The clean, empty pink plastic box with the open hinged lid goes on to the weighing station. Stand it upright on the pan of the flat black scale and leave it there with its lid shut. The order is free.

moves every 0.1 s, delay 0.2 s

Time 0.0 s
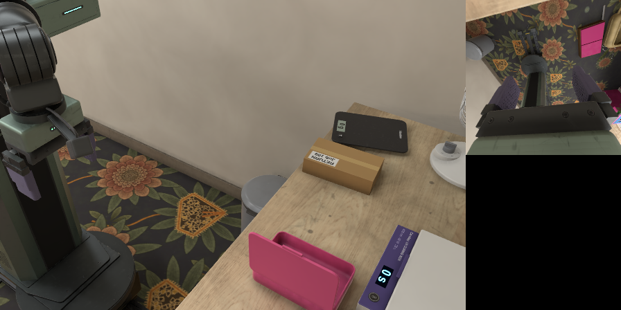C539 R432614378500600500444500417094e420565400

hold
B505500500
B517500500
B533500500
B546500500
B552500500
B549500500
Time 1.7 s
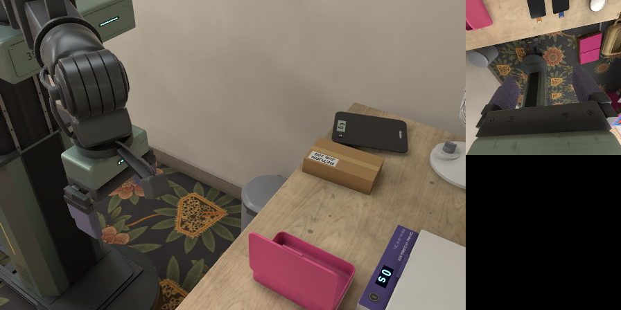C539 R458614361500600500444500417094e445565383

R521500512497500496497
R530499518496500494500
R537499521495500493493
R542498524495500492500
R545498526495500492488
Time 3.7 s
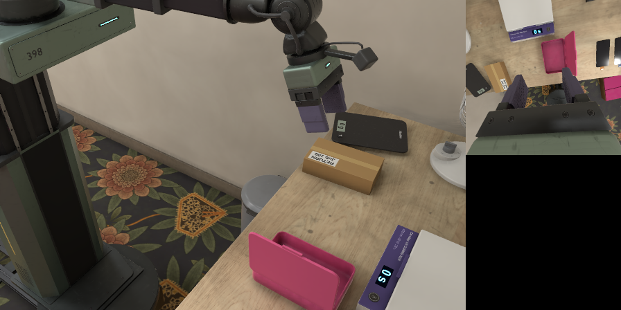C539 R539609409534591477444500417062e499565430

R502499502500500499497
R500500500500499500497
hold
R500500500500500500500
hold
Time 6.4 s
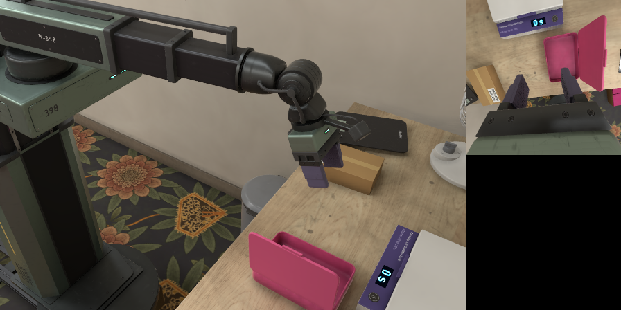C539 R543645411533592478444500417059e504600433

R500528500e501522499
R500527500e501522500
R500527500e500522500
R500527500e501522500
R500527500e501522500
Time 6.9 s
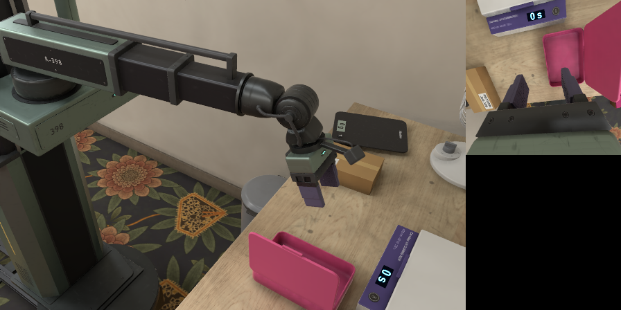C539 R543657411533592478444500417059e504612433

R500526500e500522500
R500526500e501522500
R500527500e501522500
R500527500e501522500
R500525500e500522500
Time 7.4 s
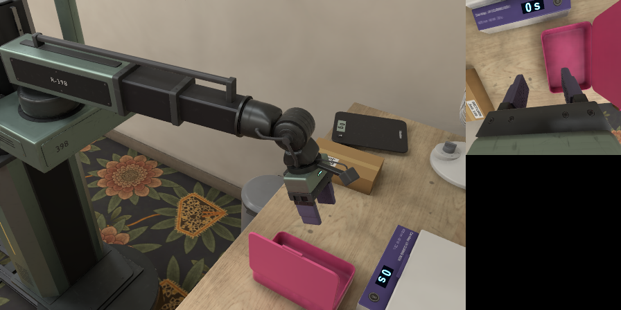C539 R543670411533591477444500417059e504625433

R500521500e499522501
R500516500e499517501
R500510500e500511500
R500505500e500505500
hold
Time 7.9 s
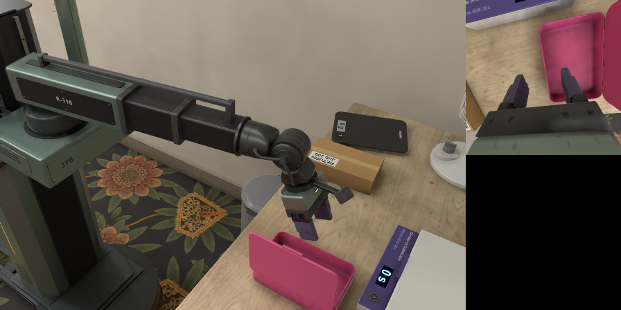C539 R543681411534591477444500417059e503637433

hold
hold
R500502500
R500508500e500508500
R500517500e501516500
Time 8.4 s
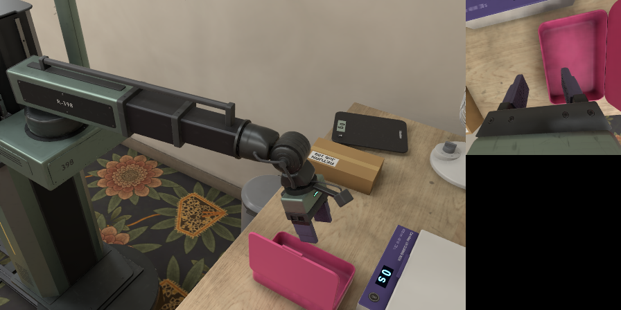C539 R543682411534591477444500417059e503638433

R500524500e501521499
R500528500e502523499
R500528500e502522498
R500526500e501522499
R500521500e498521501
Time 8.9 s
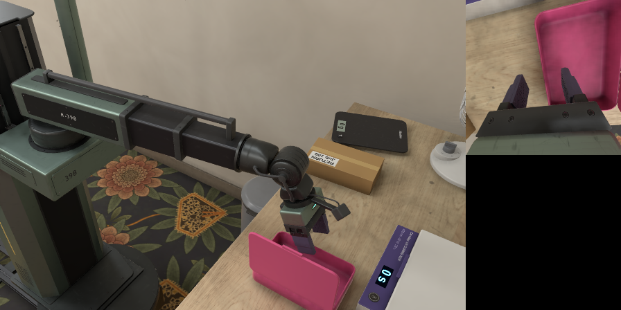C539 R543691411534591477444500417059e503647433

R500512500e498513501
hold
hold
R500499500500500500460
R500500500500500500460
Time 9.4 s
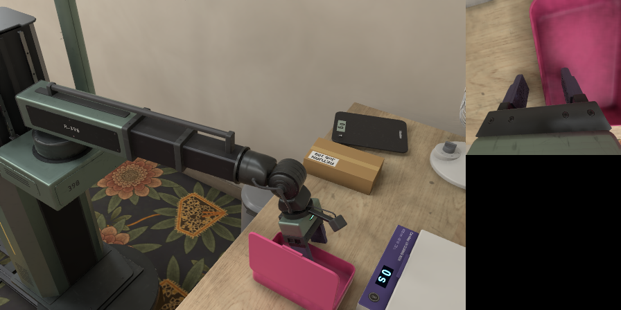C539 R543699411534591477444500417059e503655433

R500500500500500500460
hold
R500500500500500500460
R500500500500500500469
hold
hold
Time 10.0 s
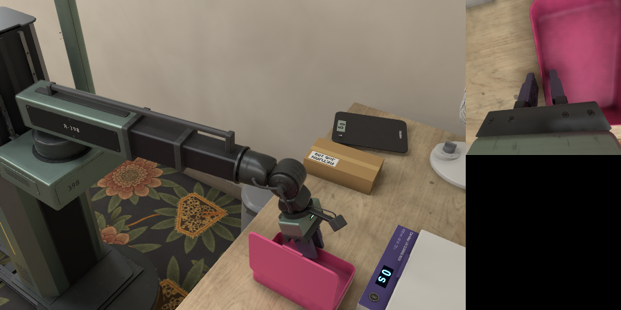C539 R543699411535591477444500417019e503655433

hold
hold
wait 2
R500499500
R500493500e500493500
R500485500e500485500
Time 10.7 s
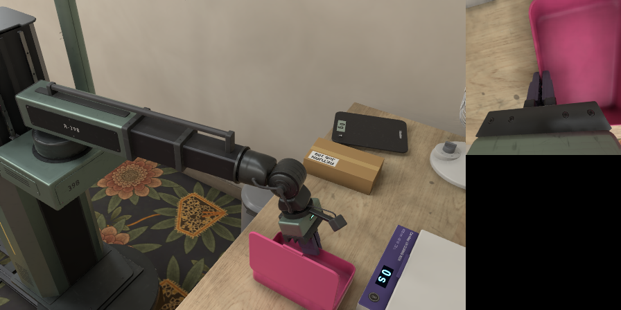C539 R543699411535591477444500417003e503655433

R500477500e499480501
R500472500e498478502
R500471500e498478502
R500472500e499478502
R500475500500500502500e501478500
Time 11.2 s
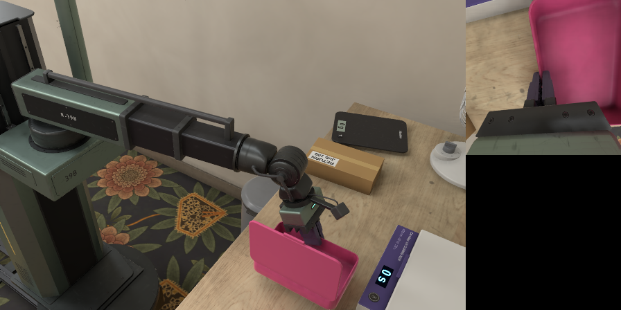C539 R543690411536590477444501417003e503647433

R499482500e502481499
hold
hold
hold
R500500500
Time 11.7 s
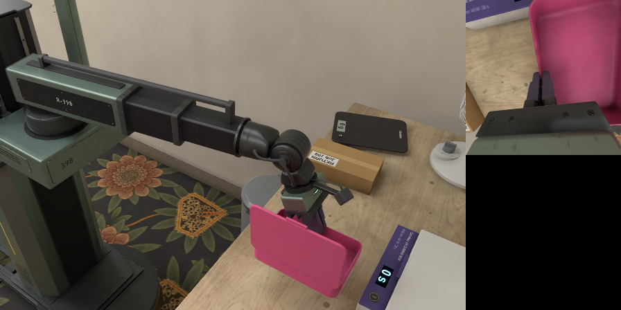C539 R543681411534591477444500417003e503637433

hold
R502499503
R506499512
R511500523499498500500
R517500532499497500500
R521500539500497500500
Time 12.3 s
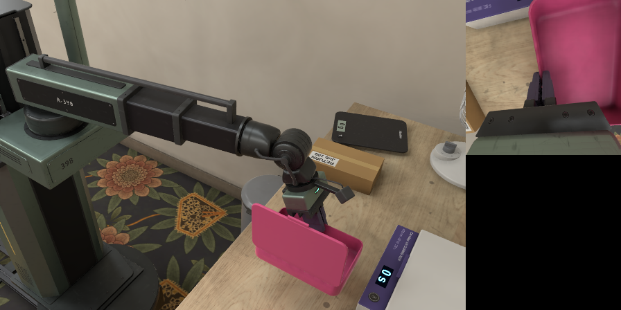C539 R544681413534591477444500417003e504637435

R523500544500497500500
R524500547500496500500
R525500548500496500500
R525500548500496500500
R525500548500497500500
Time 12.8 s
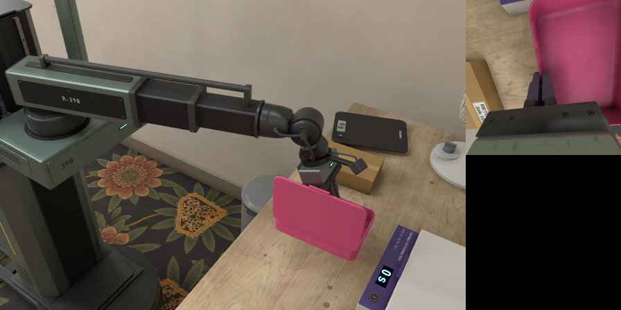C539 R555681435536591479449500414003e514637452

R525499547500497500500
R525499547500496500500
R525500547500496500500
R525500547499496500500
R525500547499496500500
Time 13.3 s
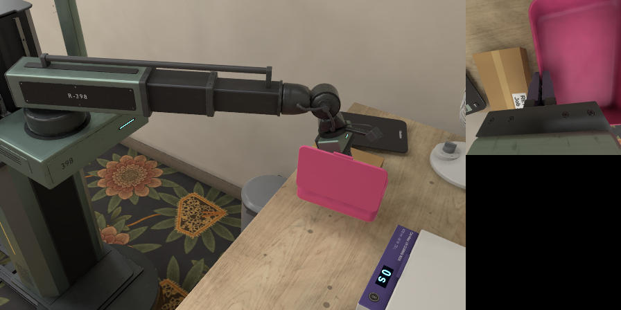C539 R569681461537591481455500411003e526637473

R525500548500497500500
R525500548500497500500
R524500547500496500500
R524500547500496500500
R525500547500496500500
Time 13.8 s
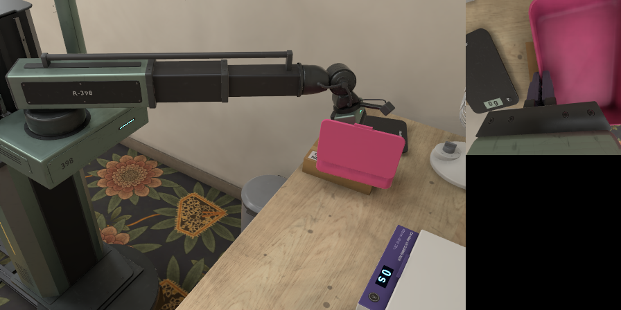C539 R583681488538591483460499408003e540637495

R525500547500497499500
R525500547500497499500
R525500547499496500500
R525500547499496500500
R524499546500497500500
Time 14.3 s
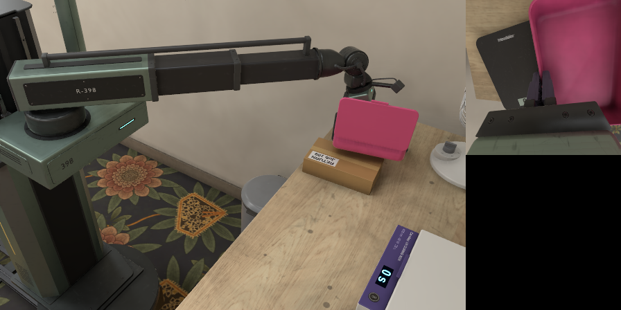C539 R597681514539591486466500406003e553637517

R521499542500497500500
R518500535500497500500
R513500525
R509500516
R504500508499499500500
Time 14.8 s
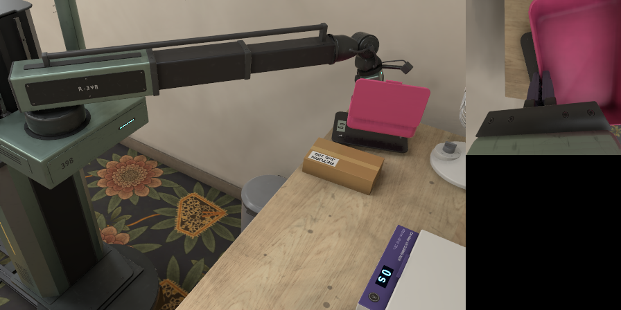C539 R609681538539591488472500404003e566637537

hold
hold
R499500499500500499500
hold
hold
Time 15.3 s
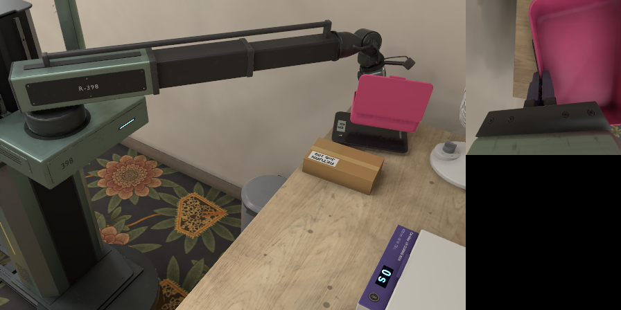C539 R612681542539591489473500404003e569637541

R500501500
R500506500e500507501
R500514500e500515501
R500522500e501520500
R500525500e502522500
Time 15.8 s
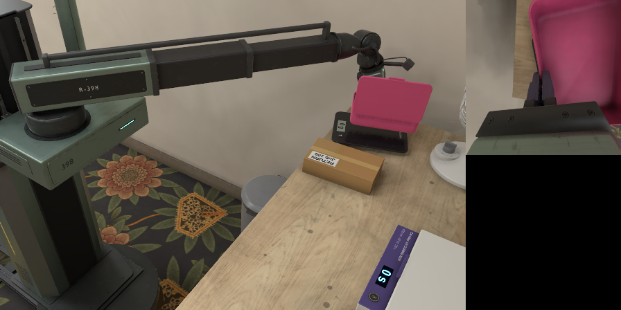C539 R612682542540591489473500404003e568638540

R500524500e501522501
R500519500e499520501
R500510500e499511501
R499502500
hold
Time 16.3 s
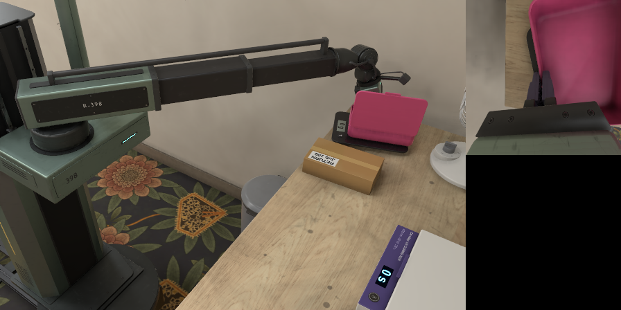C539 R612694542540591489473500404003e568650540

hold
hold
R500501500500500500532
hold
R500500500
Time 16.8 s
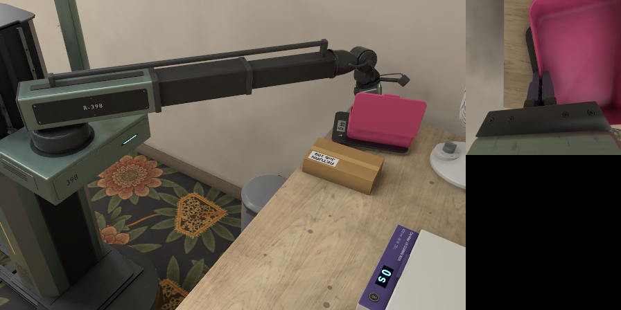C539 R612695542540591489473500404003e568650540

hold
hold
hold
hold
hold
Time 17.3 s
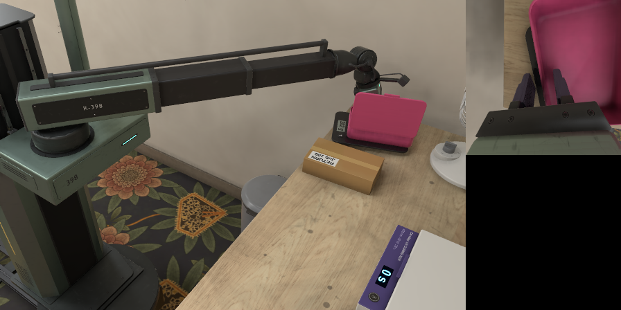C539 R612695542540591489473500404035e568650540

R500499500
R500495500e500495500
R500489500e500489500
R500482500e500483500
R500476500e499479501
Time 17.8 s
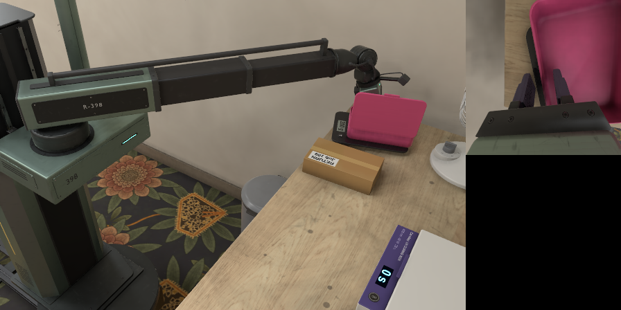C539 R612693542540591489473500404035e568649540

R500471500e497478501
R500471500e498478501
R500472500e499478501
R500474500e500478500
R500473500e500478500
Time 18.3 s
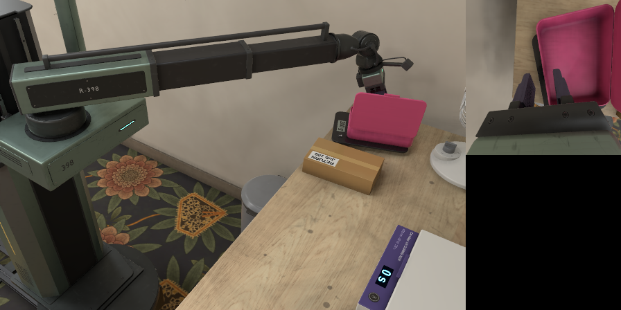C539 R612681542542590488473500404035e568638541

R500473500e500478500
R500474500e500478500
R500474500e500478500
R500477500e502478500
R500482500e503481500
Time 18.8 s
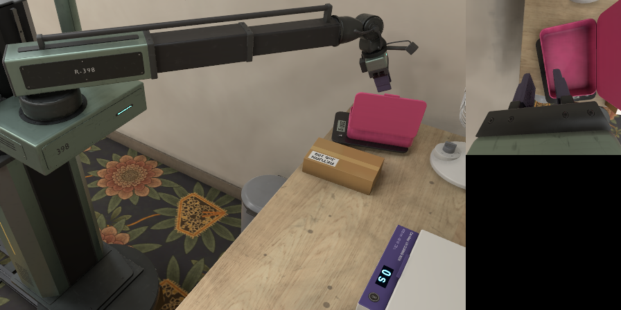C539 R612668542541590489473500404035e568626541

hold
hold
hold
hold
hold
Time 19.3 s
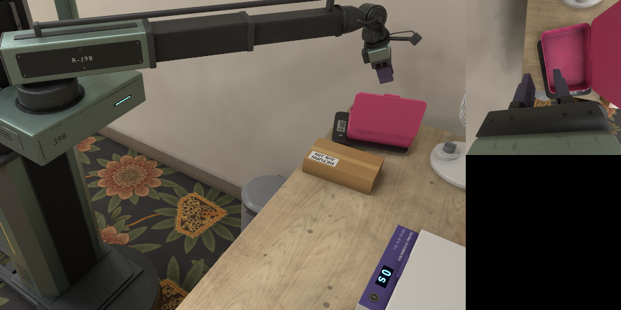C539 R612663542540591489473500404035e568618540

R489500500500500500522
R477500499500500501540
R465500497500500501540
R459500496500500501540
R454500494500500501540
R453501490500500501534
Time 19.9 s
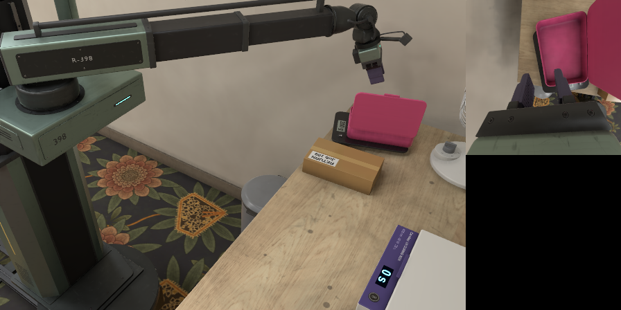C539 R603663542539591489473500404046e560618540

R457501484
R464501478501500501500
R474501475
R485500475500500501500
R495500478
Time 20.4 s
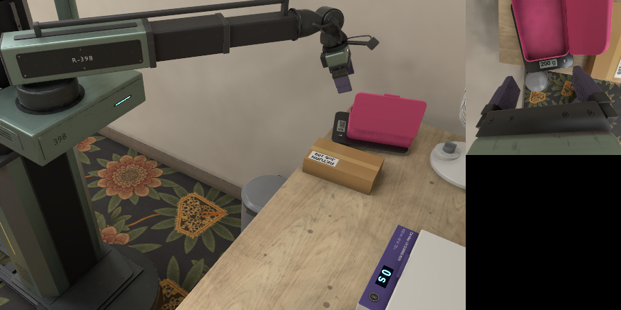C539 R579663534539592490473500404094e536618532

R502500479
R509500481
R516500482
R523500486
R526500491499500499500
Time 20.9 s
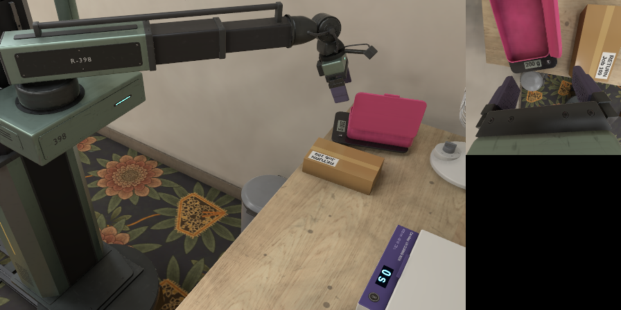C539 R577663522538592490474500404094e534618522

R525499498
R522499505
R519500512
R516500516
R512500519
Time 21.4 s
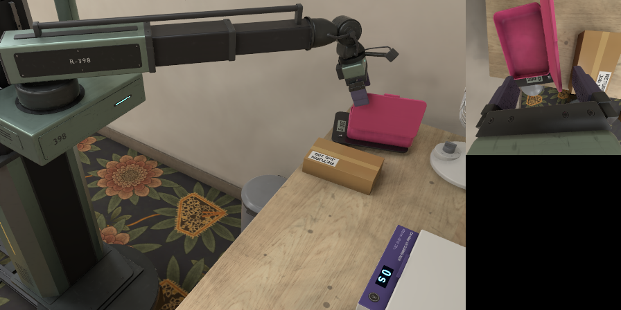C539 R590663519538592489474500404094e546618519

R509499522
R508499524
R507500523
R505500519
R504500514
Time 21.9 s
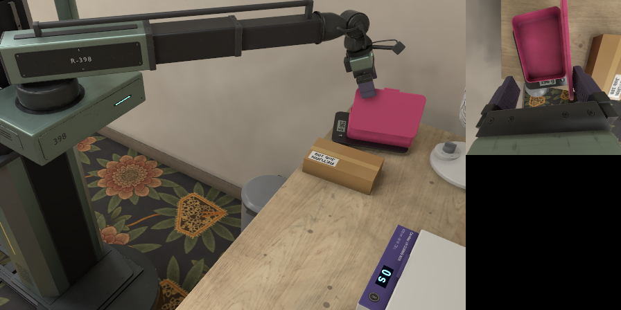C539 R596663530539592489473499404094e553618529

R502500508
hold
R500500500
hold
R499500500
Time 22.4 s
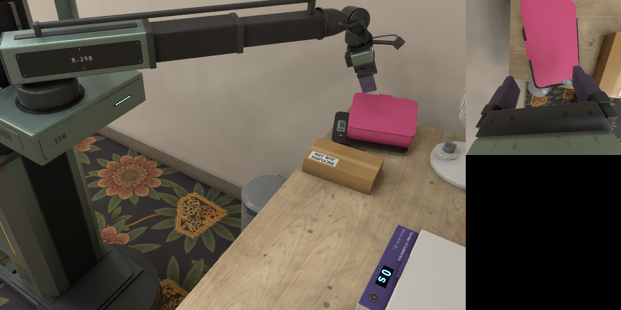C539 R598663536539592489473499404094e555618535

R490500502
R479501504
R469501506
R462501508501500501500
R457500509501500502500
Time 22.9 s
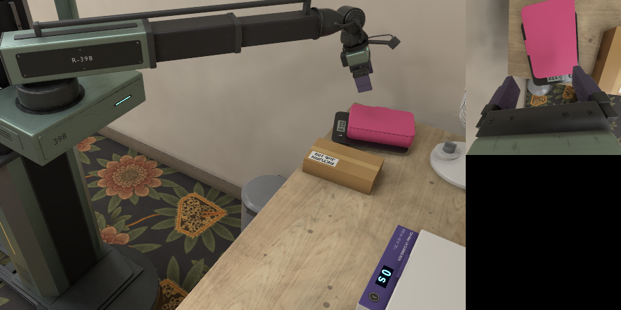C539 R594663537539592489474500404094e551618535

R454500509
R457501509500500501500
R464502507500500501500
R473501505
R481500504500500501500
